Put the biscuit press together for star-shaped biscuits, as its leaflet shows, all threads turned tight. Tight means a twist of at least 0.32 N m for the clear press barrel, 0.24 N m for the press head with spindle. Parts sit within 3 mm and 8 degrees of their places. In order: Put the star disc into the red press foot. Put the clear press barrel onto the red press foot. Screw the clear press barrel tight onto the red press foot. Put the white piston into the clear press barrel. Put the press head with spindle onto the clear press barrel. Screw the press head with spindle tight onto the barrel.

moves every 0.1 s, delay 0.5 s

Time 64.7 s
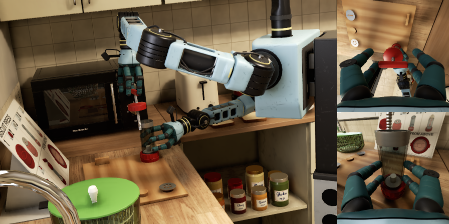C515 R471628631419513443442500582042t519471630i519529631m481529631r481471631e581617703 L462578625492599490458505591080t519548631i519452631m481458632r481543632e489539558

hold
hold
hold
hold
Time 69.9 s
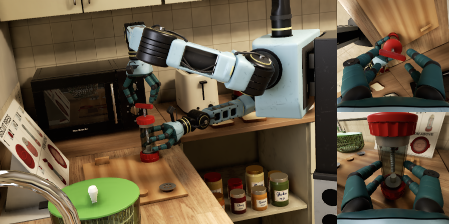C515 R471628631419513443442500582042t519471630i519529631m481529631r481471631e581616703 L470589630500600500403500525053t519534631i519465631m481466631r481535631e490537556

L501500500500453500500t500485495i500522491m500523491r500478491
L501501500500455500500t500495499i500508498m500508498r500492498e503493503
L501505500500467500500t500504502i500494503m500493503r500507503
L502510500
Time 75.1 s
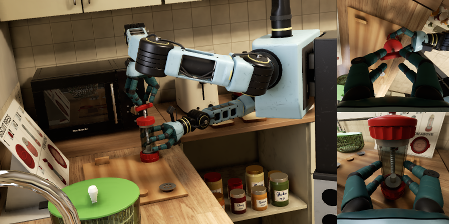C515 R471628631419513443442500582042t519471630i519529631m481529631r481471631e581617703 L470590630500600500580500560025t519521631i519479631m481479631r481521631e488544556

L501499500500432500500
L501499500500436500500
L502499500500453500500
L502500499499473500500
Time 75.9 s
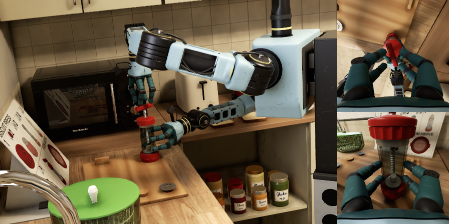C515 R471628631419513443442500582042t519471630i519529631m481529631r481471631e581616703 L470589630500600501447499585025t519521631i519479631m481479631r481521631e489540555

L501502500500501500500
L501508500500503500500
L501513500500504500500
L502515500501505500500e499504500
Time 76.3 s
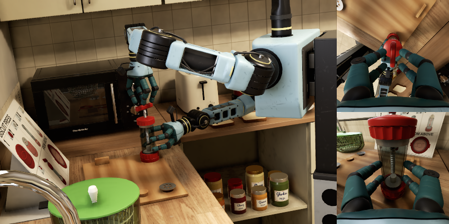C515 R471628631419513443442500582042t519471630i519529631m481529631r481471631e581616703 L470590630500600500428500570025t519521631i519479631m481479631r481521631e489539556

L502513500501515500500e499504500
L502509500500534500500e498506500
L502504500500552500500e497507501
L501502500500564500500e497507501
L501501500500569500500
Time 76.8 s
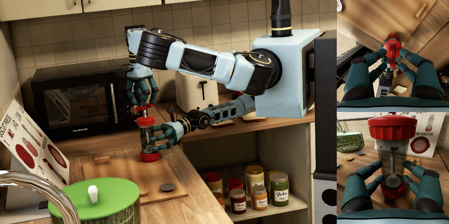C515 R471628631419513443442500582042t519471630i519529631m481529631r481471631e581616703 L470592630500600500430500571025t519521631i519479631m481479631r481521631e489540556

L501500500500571500500r500499500
L501500500500572500500
L501500500501572500500
L501500499500572500500i500501500r500498500
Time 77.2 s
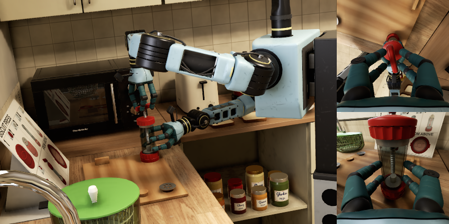C515 R471628631419513443442500582042t519471630i519529631m481529631r481471631e581616703 L470595630500600500453500588025t519521631i519479631m481479631r481521631e489541555

L502500500500573500500e499505500
L501500500500573501500
L502500500500573500500i500502500r500497500
L501500500500572500500
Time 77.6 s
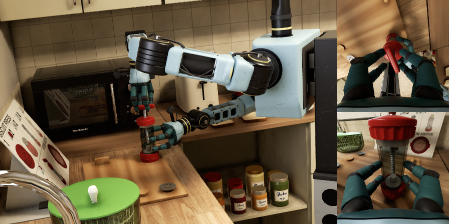C515 R471628631419513443442500582042t519471630i519529631m481529631r481471631e581616703 L470595630500600500528500596026t519521631i519478631m481479631r481522631e488544556

L501501499500572500500
L501501499500572500500i500502500r500497499e499505500
L501501499500573500500
L501500500500573500500
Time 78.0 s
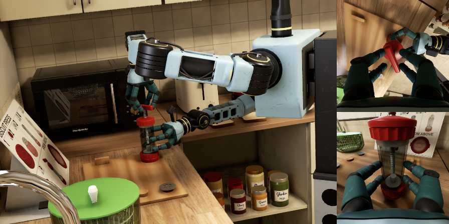C515 R471628631419513443442500582042t519471630i519529631m481529631r481471631e581617703 L470595630500600500588500547026t519521631i519478631m481479631r481522631e487546555

L501500500500573500500
L501497500500558500500
L501492500500533500500i500502500
L501487500500507500500
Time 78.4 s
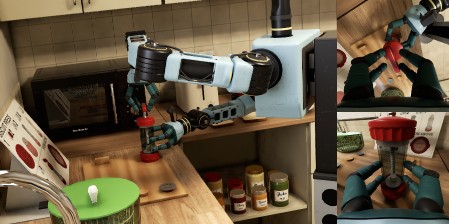C515 R471628631419513443442500582042t519471630i519529631m481529631r481471631e581617703 L470596630500600500595500469026t519521631i519479631m481479631r481522631e487548555

L502483500500490500500
L502484500500474500500e502489503
L502489500500455500500
L501494500500440500500i500500499r500501500
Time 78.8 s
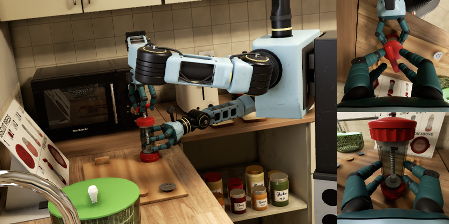C515 R471628631419513443442500582042t519471630i519529631m481529631r481471631e581617703 L470596630500600500546500411026t519521631i519478631m481479631r481521631e486550555

L501498500500430500500
L501498500500427500500i500499500
L502499500500426500500e502493501
L502499500500426500500
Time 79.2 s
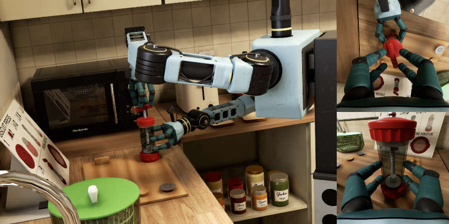C515 R471628631419513443442500582042t519471630i519529631m481529631r481471631e581617703 L470591630500600500547500412025t519521631i519480632m481479631r481520631e487548556

L502499500500426500500
L502499500500426500500
L501500500500426500500e502492501
L501500500500425500500
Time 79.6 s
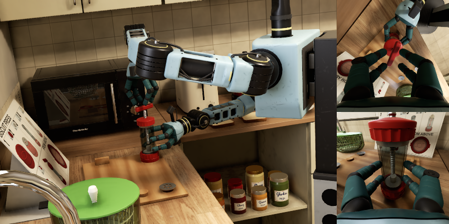C515 R471628631419513443442500582042t519471630i519529631m481529631r481471631e581617703 L470590630500600500593500463024t519521631i519480631m481479631r481520631e487546556

L501500500500425500500
L502499500500425500500
Rt500517496m500471489 L502499500500426500500
L502499500500426500500e503491502
